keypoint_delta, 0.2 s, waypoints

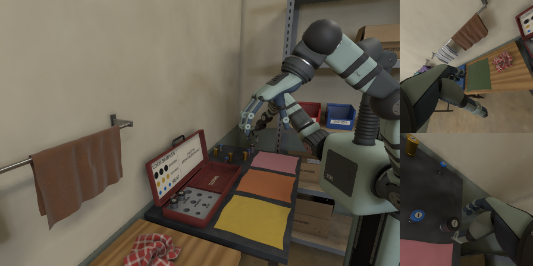R 341 529 1475, 0 100 -1, -55 0 83, 54, tips 12 6 105, 20 72 106, 5 73 105, -8 34 55. L 139 145 488, 0 100 0, 99 0 16, 81, tips 13 10 103, 18 -89 104, 3 -89 105, -11 -90 102. Base. Camera 616, -1 30 95, 100 2 0

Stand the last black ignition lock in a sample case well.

R500506499501500501501500501t500500500i500499500m499500499r500500500 L500500500500500499500500499 B500500500
